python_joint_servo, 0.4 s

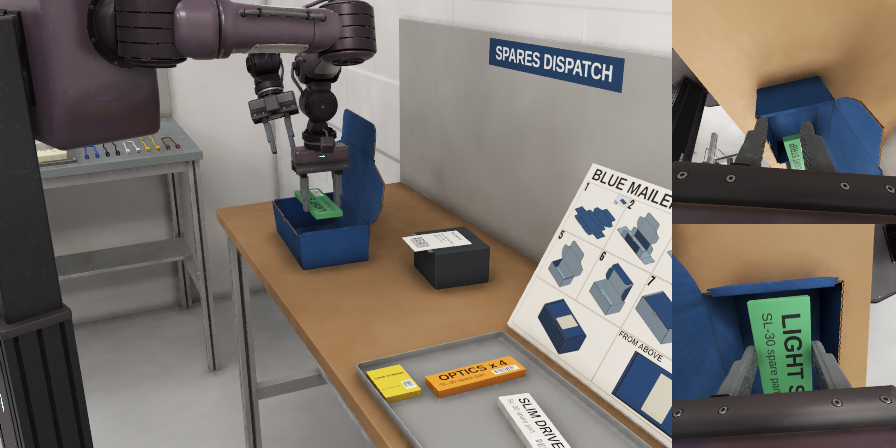R joints 85 18 -105 82 -73 -2 88, 495 -62 964, -1 -1 -100, -91 41 1, 55. L joints 83 32 -91 52 -79 27 -19, 588 187 1029, -13 -46 -88, 78 -59 20, 34. Torso joints 863. Base. Camera -430 -1201 1447, 61 72 -34, 76 -65 -3
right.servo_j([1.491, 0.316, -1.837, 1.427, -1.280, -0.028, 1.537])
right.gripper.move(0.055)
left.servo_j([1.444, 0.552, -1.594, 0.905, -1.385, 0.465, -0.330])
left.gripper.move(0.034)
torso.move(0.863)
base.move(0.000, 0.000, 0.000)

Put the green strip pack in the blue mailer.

right.servo_j([1.366, 0.175, -1.881, 1.185, -1.179, -0.059, 1.450])
right.gripper.move(0.046)
left.servo_j([1.452, 0.557, -1.590, 0.915, -1.392, 0.464, -0.325])
torso.move(0.859)
